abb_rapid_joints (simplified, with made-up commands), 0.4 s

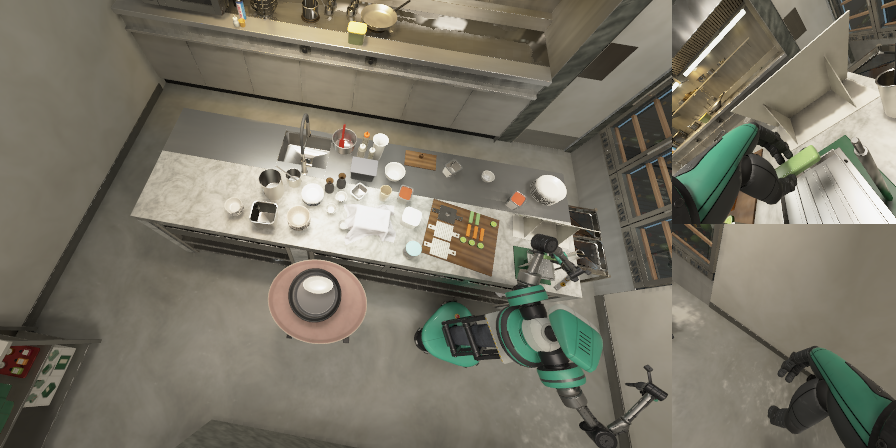R joints 55 73 -31 117 60 -96 53, 461 -361 274, -1 0 -100, 92 -39 -1, 43, tips 15 18 124, 24 76 125, 6 76 125, -10 41 66, -21 39 60. L joints -27 128 19 122 69 -85 125, 430 391 197, 6 18 -98, -35 -92 -19, 21, tips 15 -28 124, 24 -64 126, 6 -64 125, -10 -43 56, -22 -41 51. Torso joints 371. Base. Camera -1152 228 1925, 12 35 -93, 98 -20 5
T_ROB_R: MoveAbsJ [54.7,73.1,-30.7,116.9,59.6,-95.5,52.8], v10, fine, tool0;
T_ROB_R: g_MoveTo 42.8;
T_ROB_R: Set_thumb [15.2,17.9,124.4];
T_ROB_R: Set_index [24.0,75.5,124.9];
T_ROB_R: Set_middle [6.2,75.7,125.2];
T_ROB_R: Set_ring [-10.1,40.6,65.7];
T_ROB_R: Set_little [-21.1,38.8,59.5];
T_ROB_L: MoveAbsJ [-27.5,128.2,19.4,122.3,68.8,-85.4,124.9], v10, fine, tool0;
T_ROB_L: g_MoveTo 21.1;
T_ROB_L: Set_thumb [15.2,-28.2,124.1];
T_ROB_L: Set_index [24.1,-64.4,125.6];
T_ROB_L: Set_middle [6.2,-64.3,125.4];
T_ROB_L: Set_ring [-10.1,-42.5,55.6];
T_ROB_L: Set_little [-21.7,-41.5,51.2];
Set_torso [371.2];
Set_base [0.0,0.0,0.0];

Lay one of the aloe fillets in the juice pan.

T_ROB_R: MoveAbsJ [54.6,73.2,-30.6,117.0,59.7,-95.5,52.8], v10, fine, tool0;
T_ROB_R: g_MoveTo 43.0;
T_ROB_R: Set_thumb [15.3,17.7,124.9];
T_ROB_R: Set_index [24.0,75.4,124.9];
T_ROB_R: Set_middle [6.2,75.9,125.2];
T_ROB_R: Set_ring [-10.2,40.3,65.2];
T_ROB_R: Set_little [-20.8,38.7,59.6];
T_ROB_L: MoveAbsJ [-34.9,129.1,18.8,122.1,64.0,-82.3,130.9], v150, fine, tool0;
T_ROB_L: g_MoveTo 6.1;
T_ROB_L: Set_thumb [16.0,-41.0,120.5];
T_ROB_L: Set_index [22.4,-58.2,123.4];
T_ROB_L: Set_middle [6.0,-58.9,123.4];
T_ROB_L: Set_ring [-10.5,-42.1,56.0];
T_ROB_L: Set_little [-21.2,-41.4,51.2];
Set_base [-0.2,0.0,0.0];
